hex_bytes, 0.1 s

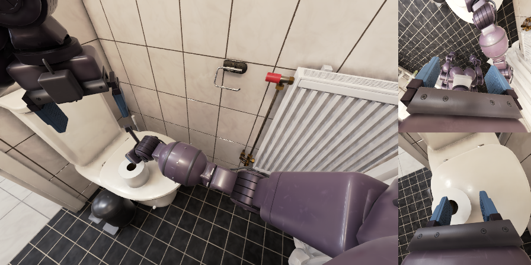R -272 543 385, -58 71 40, 56 -1 83, 58. L -195 183 217, 0 100 1, 92 0 38, 94. Camera 692, 0 73 68, 100 0 0

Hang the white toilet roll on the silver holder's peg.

8077ED81F8448017B7620800800800800800800000
